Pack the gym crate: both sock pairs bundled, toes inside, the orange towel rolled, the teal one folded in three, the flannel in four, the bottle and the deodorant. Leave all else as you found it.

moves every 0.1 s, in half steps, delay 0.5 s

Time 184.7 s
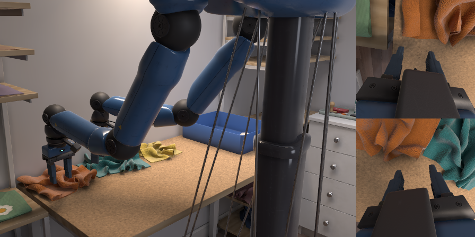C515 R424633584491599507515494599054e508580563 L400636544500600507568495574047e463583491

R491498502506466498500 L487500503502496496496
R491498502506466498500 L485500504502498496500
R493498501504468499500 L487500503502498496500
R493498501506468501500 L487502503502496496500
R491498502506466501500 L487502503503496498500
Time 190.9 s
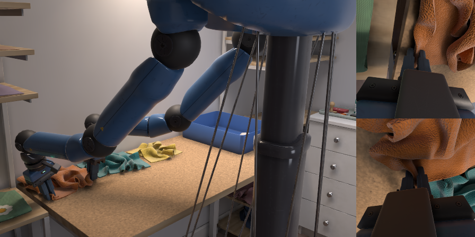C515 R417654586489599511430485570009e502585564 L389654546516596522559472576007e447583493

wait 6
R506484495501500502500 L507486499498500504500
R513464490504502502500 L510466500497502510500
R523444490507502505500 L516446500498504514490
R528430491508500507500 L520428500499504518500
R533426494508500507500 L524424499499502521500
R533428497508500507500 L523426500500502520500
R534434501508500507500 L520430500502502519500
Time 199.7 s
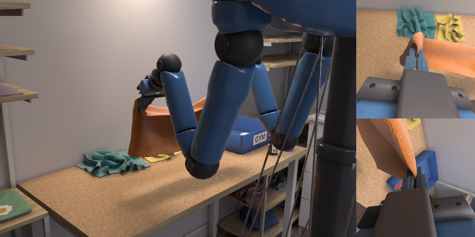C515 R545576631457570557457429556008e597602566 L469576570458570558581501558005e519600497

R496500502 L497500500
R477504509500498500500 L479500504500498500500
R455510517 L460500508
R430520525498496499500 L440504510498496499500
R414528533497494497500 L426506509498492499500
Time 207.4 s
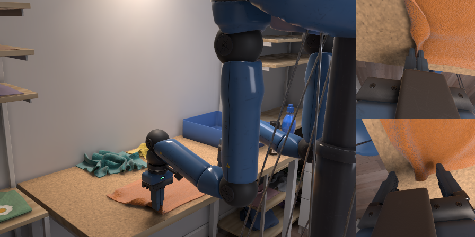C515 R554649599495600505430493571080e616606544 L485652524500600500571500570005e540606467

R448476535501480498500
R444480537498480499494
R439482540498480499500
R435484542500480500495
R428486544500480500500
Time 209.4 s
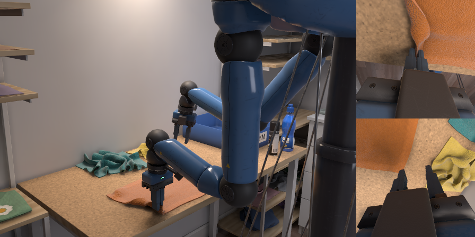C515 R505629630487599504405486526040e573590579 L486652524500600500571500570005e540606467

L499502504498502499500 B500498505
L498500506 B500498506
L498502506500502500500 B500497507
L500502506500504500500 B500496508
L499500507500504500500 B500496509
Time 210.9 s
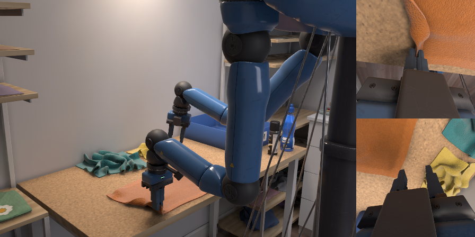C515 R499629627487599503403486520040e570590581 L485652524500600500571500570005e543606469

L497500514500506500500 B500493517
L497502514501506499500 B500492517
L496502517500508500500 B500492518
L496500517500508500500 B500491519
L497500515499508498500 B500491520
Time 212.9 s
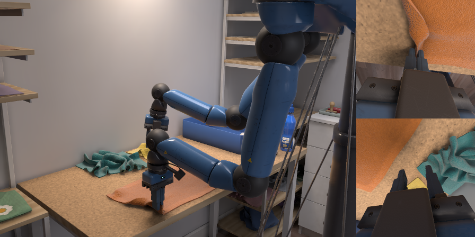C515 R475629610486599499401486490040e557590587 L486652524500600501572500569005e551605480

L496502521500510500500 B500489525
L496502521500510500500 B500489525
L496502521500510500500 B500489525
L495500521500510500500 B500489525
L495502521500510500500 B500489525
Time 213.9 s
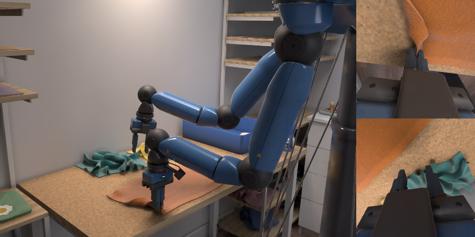C515 R463629596487599496405486472040e548590588 L486652525500600500572500569005e555603487

L496502519500510500500 B500490524
L498500521500510500500 B500489524
L498500521500508500500 B500490523
L495502519500508500500 B500490523
L495502519500510500500 B500490522
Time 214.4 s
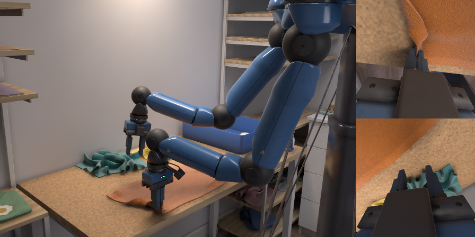C515 R458629588487599495408486463040e544590588 L486652525500600500572500570005e557602491

L495502519500510500500 B500490522
L496502519500508500500 B500491522
L498500518500508498500 B500491521
L497500516500508498500 B500491520
L497502516500508500500 B500491520
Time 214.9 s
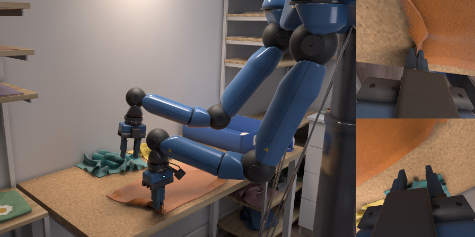C515 R455629579488599494412486455040e539590588 L486652525500600500572500570005e559601494

L497502516500508500500 B500491520
L497502516500506500500 B500492519
L498502516500506500500 B500492518
L498500516500508500500 B500492517
L498502514500506498500 B500492517
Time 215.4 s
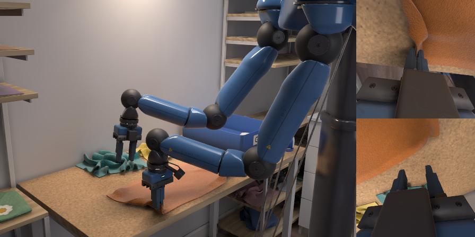C515 R452629572488599493416486448040e535590587 L486652525500600500572500569005e560600498

L496502514500506498500 B500493517
L498502514500506500500 B500494516
L498502512500506500500 B500494514
L498502510500506500500 B500494514
L499502512500504500500 B500494513
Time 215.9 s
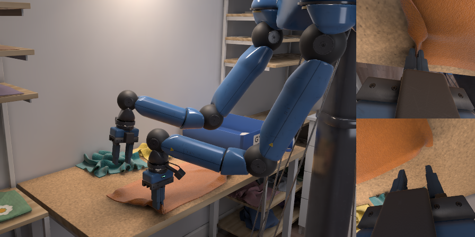C515 R450629565489599492420486442040e532590586 L486652525500600500572500569005e562599501

L499500512500504500500 B500494513
L499500510500504500500 B500495512
L497502508500504498500 B500495511
L497502508500504498500 B500496509
L499502508500504500500 B500496509
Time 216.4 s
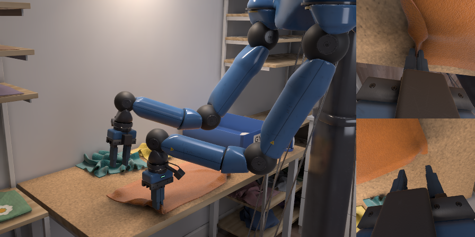C515 R448629559489599492423486437040e529590585 L486652525500600500572500569005e562598503

L501502508 B500496508
L501502506500502500500 B500497507
L499500504 B500497506
L499500504500502498500 B500498506
B500498505
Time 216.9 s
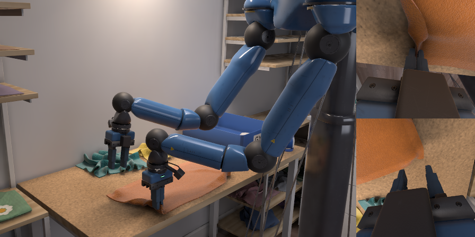C515 R448629555490599491426486434040e527590585 L485652525500600500572500569005e562598505

L500502502500502500500 B500499504
L500502502 B500499503
B500499502
hold
hold
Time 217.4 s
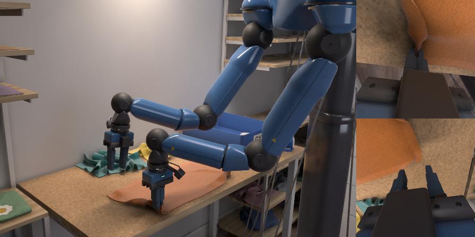C515 R447629553490599491428486432040e526590584 L486652526500600500572500570005e563598506

L500500500
R500502500 L500498500
R500510500e500510500 Le500510500
R500520500e500522500 Le498522500
R500528500e500530500 Le498530500
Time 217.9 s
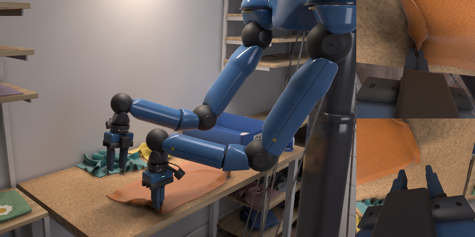C515 R447629551490599491429486431040e526590584 L486652525500600500572500569005e563597506

R500530500e500532500 Le496530501
R500530500e500532500 Le496530501
R500528500e500530500 Le496528501
R500522500e500524500 L500500500e496522501
R500512500e500514500 Le498512500
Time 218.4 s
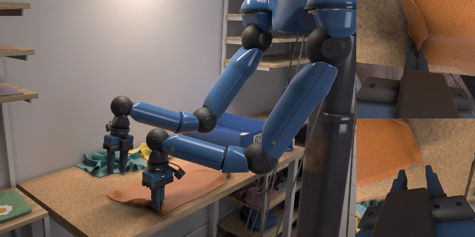C515 R447633551490599491429486431040e526592584 L486652526500600500572500569005e563600506

hold
hold
R501506494503500496500
R500514490507500493500
R496522485509498491500
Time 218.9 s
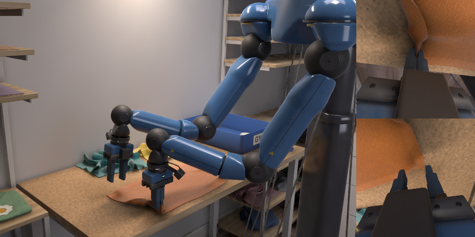C515 R447640551490599491429486431040e526600584 L485652526500600500572500569005e562607507

R496528483512498490503
R498532486512498488500
R500534490512498488500
R501534496507498491500
R502532500505500495500
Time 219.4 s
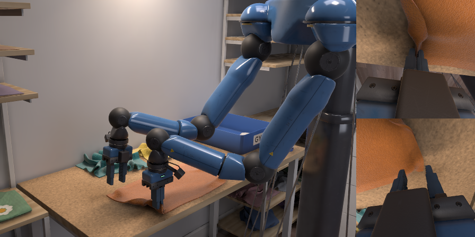C515 R447642550493600494428491431040e524599583 L486652526500600500572500569005e562608507

R502526502
R500518500
R500510500
hold
R500502500
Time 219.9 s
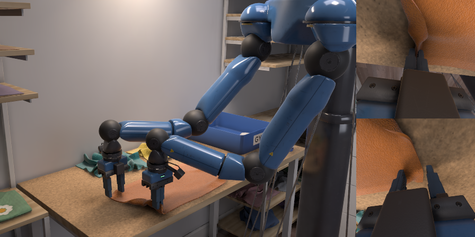C515 R447652547504600503430505429043e518593577 L485652525500600500572500570005e562608507

hold
hold
R500500500500500500497
R500500500500500500496
R502500502500498498490
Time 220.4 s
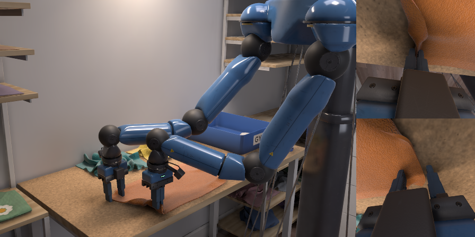C515 R447655547504600504429506430043e517592577 L486652526500600500572500570005e562608507

R503500505503498496500
R503500505505500495490
R503500505507500495490
R503498505505500495490
R505500505505500495500
R503500505505500495493
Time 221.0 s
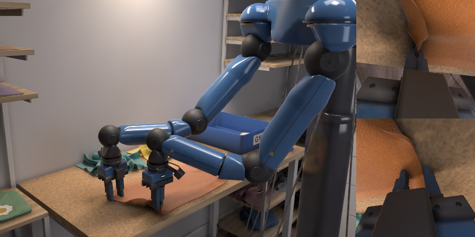C515 R447655548505600505430507429033e517592577 L486652526500600500572500570005e562608507

R504500503505500495493
R502502500505500497500
hold
hold
R502494500495500505500 L500500500497500504500
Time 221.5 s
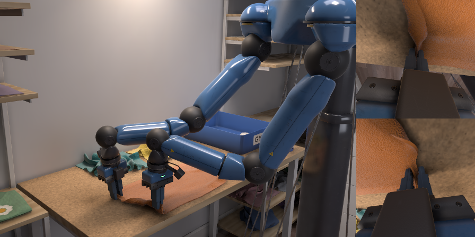C515 R448655549510599510430514430008e515589576 L485652526500600500572500569005e562608507

R502486502491500509500 L498498498495498505500
R503478505486500514500 L498496498491498509500
R503474507481500519500 L498494498488498510500
R507478507479500519500 L498494498488498512500
R507484507479500519500 L496496497488498514500
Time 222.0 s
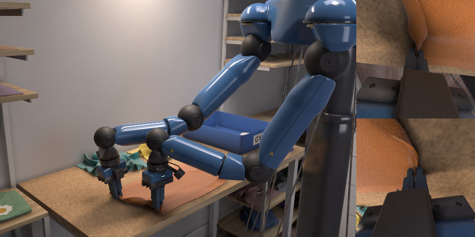C515 R448655549512599512431517430006e513587574 L485652526500600500572500569005e562608507

R507490507481500519490 L498496500485498516500
R509492509481502521500 L498496500483500516500
R510494512479502521500 L500496500483500518500
R512494512479500519500 L504496503483500518500
R512494512481500519500 L505496505483500518500
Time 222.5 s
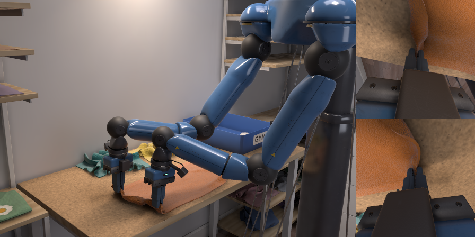C515 R449649550497600496430495429006e524599581 L485651525491599491570513570005e565609508

R513496510481500521500 L504496503481500517500
R512498512479500521500 L504498503481500517500
R512500512479500521500 L503498505481500519500
R512504512479500521500 L503500505481500519500
R514508512479500521500 L505502505479500521500
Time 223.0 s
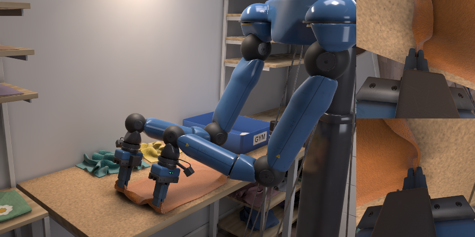C515 R452647553478595477433469433005e538608590 L485650525476594476566534567005e571611509

R514512514479500521500 L507506505479500521500
R512516514481500519500 L507506505481500519500
R511514510485500516500 L505504505483500516500
R509510507488500512500 L503504505488502512500
R503504505493500507500
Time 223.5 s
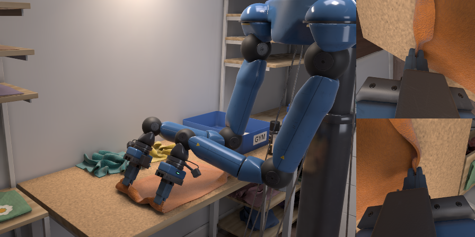C515 R455647557461583460441444442005e553614597 L486649526461583461558556559005e577613510

L500502500498500502500
hold
hold
R500500500
hold
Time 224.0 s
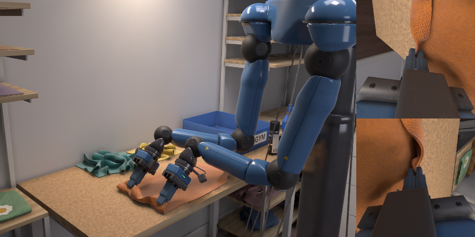C515 R459651560450570449451428451005e567616601 L488651528449570449549572549005e582614510

R502502500 L502502500
R504504503498500502500 L504506503
R503504505497500504500 L503506505500500502500
R505502505497500504500 L505506505498500502500
R505502505 L505506505498500502500
R503502505498500502500 L503504505
R503500505498500502510 L504502503500500500510
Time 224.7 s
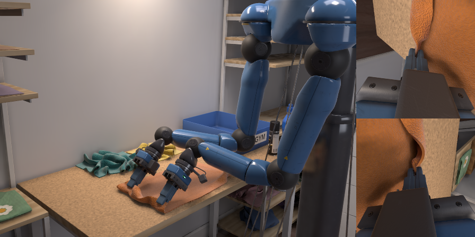C515 R459651560449569449451428451005e567616601 L488651528449569449549572549005e582614510

R503498505498500502506 L504502503500500500506
R503496505500500502519 L503500505500500500519
R505494505 L503496505
L504494503
R502498500
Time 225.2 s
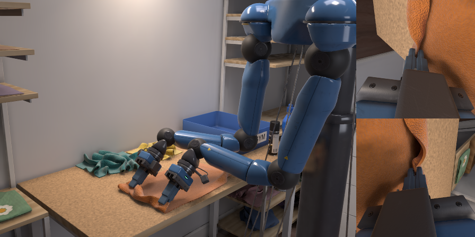C515 R460652561448567448452426452005e570617601 L489651529448567448548574548005e583614511

hold
hold
hold
hold
hold
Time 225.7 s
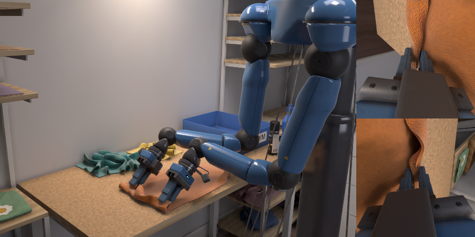C515 R461651562447567447453425453023e571617602 L490651530448567447548574547024e583614511

hold
R505494507500500498503 L507494509502500500500
R510486516503500496504 L513488518502500498504
R513478520505500495500 L514480524505500497500
R511474518507500493504 L514474524507500493506
R506476511512500488500 L510474516512500488500
R500478502517500480503 L501476504517500482503
R497478495522500477500 L495478495521500479500
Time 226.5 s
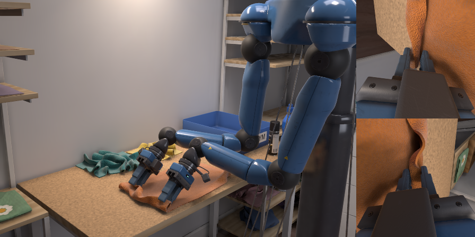C515 R461650563448567447453426453024e571617602 L490650531448567448548574548024e583614511

R493480493524500477503 L493480493524500477503
R491484493524500477500 L491484491524500477500
R491488491522500477500 L491488491522500477500
R492494489522500477500 L491496491522500477500
R490502488522500477505 L490502488522498477505
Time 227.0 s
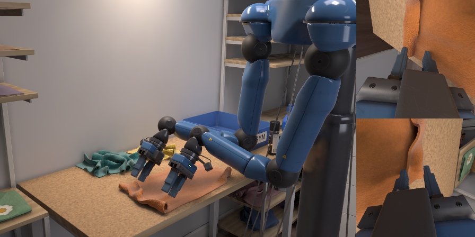C515 R464644566455577454446436446033e568616601 L493644535454576455554564554033e581613512

R486504488524498477500 L486504486522498477500
R484504485524498477500 L484504485524500477500
R482506483522500477500 L482506483524500477500
R483506481522500477503 L483508481522500477503
R484506483519500483500 L486506484517500482500
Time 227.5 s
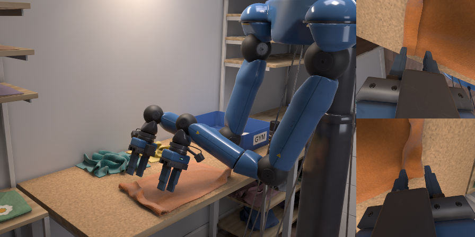C515 R461640564473592473434462435036e550613597 L491640533473592473565538565036e573612512

R490504488514500488500 L490506488512500488500
R497502493 L495504493507500493500
hold
hold
hold
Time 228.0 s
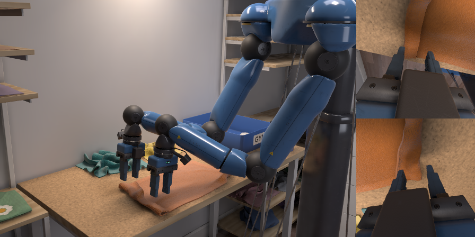C515 R457642560495600494430492429044e533606588 L487642529494600494570508571044e563608509

hold
R498500500
L500500502
hold
hold
